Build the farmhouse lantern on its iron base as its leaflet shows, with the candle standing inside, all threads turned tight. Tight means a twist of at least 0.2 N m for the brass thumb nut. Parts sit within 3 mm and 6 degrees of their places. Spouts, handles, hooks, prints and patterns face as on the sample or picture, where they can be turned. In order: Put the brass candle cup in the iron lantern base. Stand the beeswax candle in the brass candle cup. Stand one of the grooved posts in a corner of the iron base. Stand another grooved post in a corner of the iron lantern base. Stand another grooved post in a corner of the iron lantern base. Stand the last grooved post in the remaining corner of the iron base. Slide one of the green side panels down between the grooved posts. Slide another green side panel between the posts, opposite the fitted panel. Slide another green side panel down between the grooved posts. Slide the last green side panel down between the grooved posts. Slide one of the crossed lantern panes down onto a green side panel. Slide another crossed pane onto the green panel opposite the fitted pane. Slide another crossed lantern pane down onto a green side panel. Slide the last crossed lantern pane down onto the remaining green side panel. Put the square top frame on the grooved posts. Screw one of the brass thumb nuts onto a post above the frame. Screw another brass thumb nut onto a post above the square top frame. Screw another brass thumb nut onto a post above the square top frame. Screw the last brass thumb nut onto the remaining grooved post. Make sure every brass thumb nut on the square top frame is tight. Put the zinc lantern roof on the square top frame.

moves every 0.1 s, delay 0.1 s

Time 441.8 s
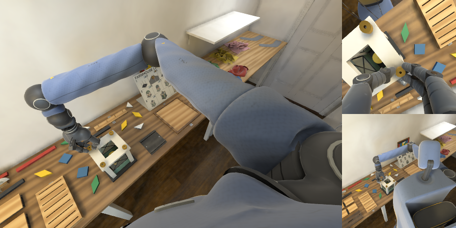C551 R392673331500600500400500494012t500482675i515516677m485517677e486566377

R500499497501545500500
R499498498500547500500
R499498498500537500500e500509499
R500499499500518500500t500512495i500491497m500489496
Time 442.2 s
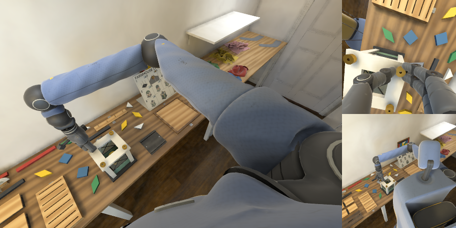C551 R392673331500600500420500560012t500483676i515516677m485518677e486567377

hold
hold
R500498499500498499500t500509496i500493497m500492497e497496499
R499498500500494499500t500503499i500498499m500497499e495485499
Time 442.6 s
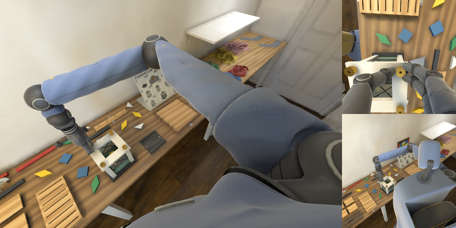C551 R392674331500600500430500572012t500482676i515516677m485518677e486567377

R499498500500484500500t500499500i500501500m500501500
R500498500500472500500t500499500i500502500m500503500
R500498501500462500500t500498499i500503500m500504500
R500499500500455500500t500497500i500503500m500504500
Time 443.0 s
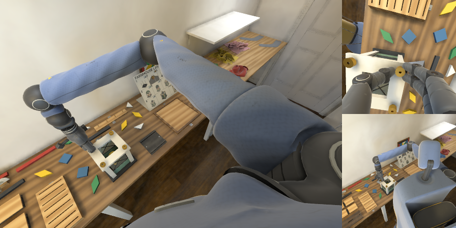C551 R391673331500600500415500553016t500480676i515518677m485519677e485562376

R500499500500453500500m500502500e496485499
R499499500500453500500t500499500
R499498499500453500500i500501500
R500499499499452500500t500499500i500502500m500501500
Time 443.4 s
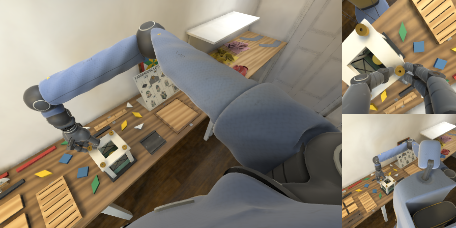C551 R391674332500600500400500495022t500477676i515521678m485522677e483556376

R499498500499451500500t500498500e496480498
R499499499500451500500m500501501
R498498499500451500500m500501501
R499500498500451499500i500501501e493483495
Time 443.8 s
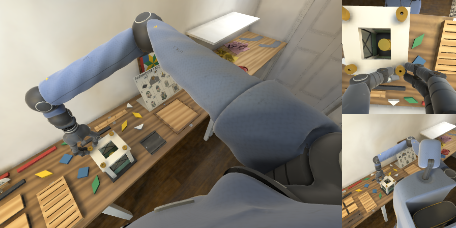C551 R391675332500600500437500423025t500476676i515523678m485523678e481549375

R499498500500451500500t500499501
R499499499500451500500e492480493
R498499499500451500500
R498499498500450500500
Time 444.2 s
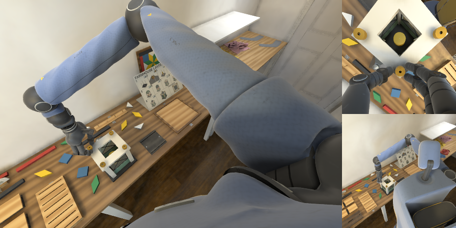C551 R391673332500600500507500400027t500474677i515524678m485524678e478538372

R499499499500451500500e492480492
R499499499500451500500
R499498498500449500500
R500499497500449500500e490478488
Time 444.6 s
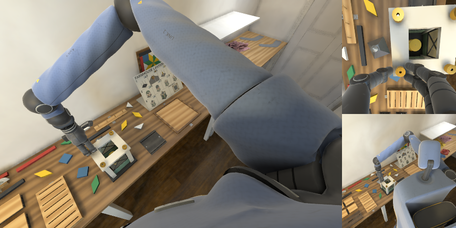C551 R390674332500600500573500432027t500474677i515524679m485524678e474529368

R500498498500449500500
R500498498500448499500
R500499498500448500500e488480485
R499499498499449500500
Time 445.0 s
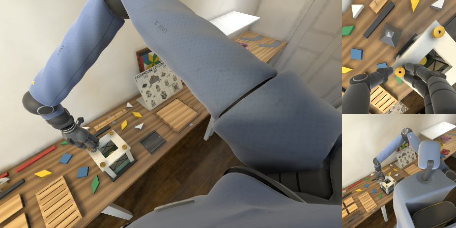C551 R390673332500600501600500504027t500474677i515524679m485524678e469518362

R500498499499449500500
R501499498500448500500e487480481
R501498498500449500500
R501498498500449500500
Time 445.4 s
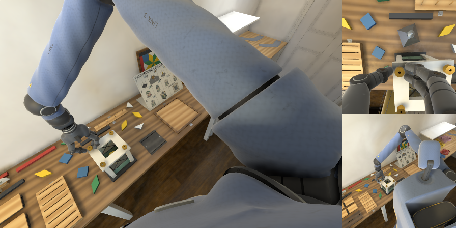C551 R390673331500600500567500574027t500474677i515524679m485524678e464508354

R501499499500448500500
R501499499500449500500e485482476
R501498499500452500500
R501498499500456499500e489490483
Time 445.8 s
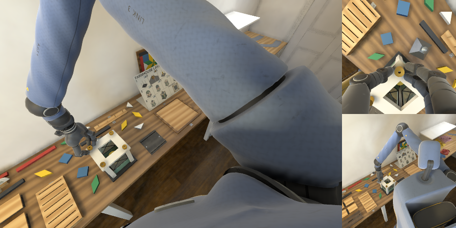C551 R391673331500600500495500600027t500474677i515524679m485524678e458499344

R501499499500463499500e494497492
R500499500500480500500
hold
hold
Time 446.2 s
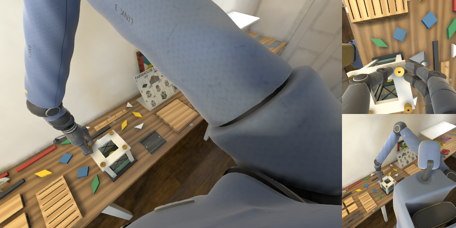C551 R391673331500600501446500584027t500474677i515524679m485524678e455496339

R501499499500500500500
hold
hold
R500499498500501500500t500506500i500494500m500495500e503505506
